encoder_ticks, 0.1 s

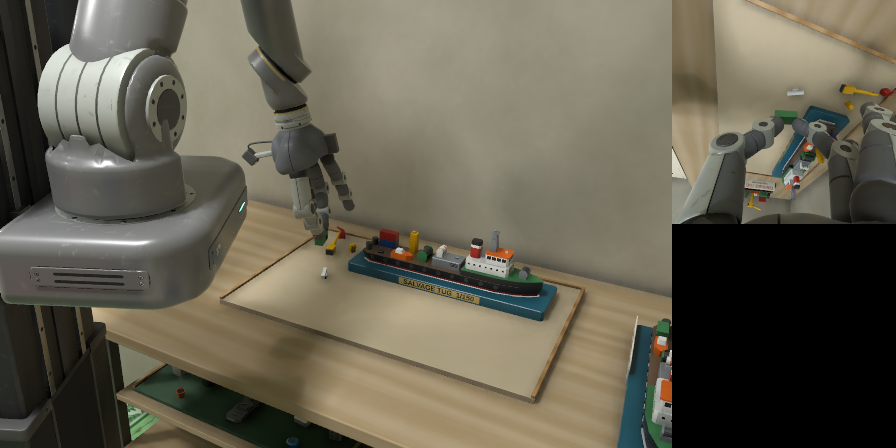R joints -75 29 0 127 -39 32 15, 235 392 125, 23 -5 -97, 18 98 -1, 11, tips 0 -12 176, 30 106 171, 0 21 178, -30 100 174. Torso joints 869. Base. Camera 332 -660 567, -6 92 -39, 100 7 1
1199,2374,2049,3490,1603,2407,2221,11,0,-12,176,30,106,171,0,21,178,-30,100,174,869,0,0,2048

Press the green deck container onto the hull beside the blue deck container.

1284,2369,2088,3488,1535,2340,2014,0,0,4,168,30,102,173,0,-4,167,-30,96,176,869,0,0,2048
